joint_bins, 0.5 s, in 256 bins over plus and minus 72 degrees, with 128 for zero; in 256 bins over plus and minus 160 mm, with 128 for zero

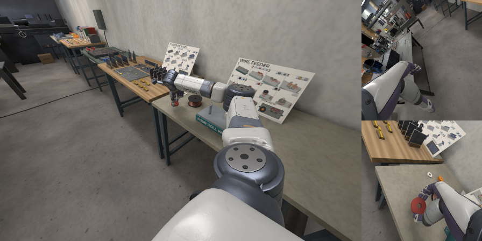R joints 69 75 -68 80 49 -79 74, 552 -637 59, 1 0 -100, 39 -92 0, 45, tips 15 16 124, 24 75 125, 6 76 125, -10 40 61, -21 39 55. L joints 154 38 -110 51 108 -101 11, 516 366 574, 0 0 -100, -100 0 0, 96, tips 15 12 123, 21 -106 124, 4 -106 125, -13 -107 122, -28 -104 102. Torso joints 633. Base. Head -55 40. Camera 101 -70 505, 45 -63 -64, -81 -58 0

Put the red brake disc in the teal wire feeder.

131 162 134 160 141 114 131 80 128 128 128 128 128 128 128 128 128 128 129 126 127 128 126 128 128 128 128 128 128 128 255 128 128 128 128 128 128 128 128 128 128 128 128 128 128 128 128 128 128 128 128 128
